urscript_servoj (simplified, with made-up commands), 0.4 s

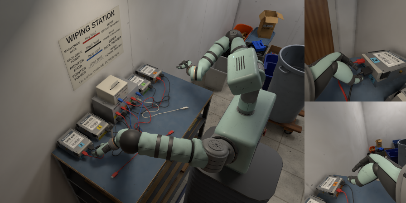R joints 97 76 -99 137 87 -136 -114, 481 -309 232, 86 -3 -51, -4 -100 0, 7, tips 13 25 104, 13 54 105, 5 36 62. L joints 95 48 -128 89 -163 81 -3, 614 332 43, 75 0 -66, 0 -100 0, 10, tips 12 -23 104, 13 -55 106, 5 -37 62. Torso joints 288. Base. Camera -26 766 1132, 38 -59 -71, -84 -54 0
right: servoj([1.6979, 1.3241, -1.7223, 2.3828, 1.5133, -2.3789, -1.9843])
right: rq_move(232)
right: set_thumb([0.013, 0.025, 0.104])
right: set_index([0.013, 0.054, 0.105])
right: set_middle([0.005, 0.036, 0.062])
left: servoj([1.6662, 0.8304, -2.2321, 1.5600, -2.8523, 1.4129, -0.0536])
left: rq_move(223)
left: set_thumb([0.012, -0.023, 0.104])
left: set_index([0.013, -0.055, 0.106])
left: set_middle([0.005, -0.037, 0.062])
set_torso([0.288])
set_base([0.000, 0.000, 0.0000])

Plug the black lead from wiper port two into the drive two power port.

right: rq_move(231)
right: set_thumb([0.012, 0.025, 0.104])
right: set_middle([0.005, 0.036, 0.063])
left: servoj([1.6586, 0.8213, -2.2278, 1.5424, -2.8481, 1.4072, -0.0563])
left: rq_move(255)
left: set_thumb([0.013, -0.030, 0.104])
left: set_index([0.014, -0.045, 0.104])
set_base([0.000, 0.000, -0.0001])
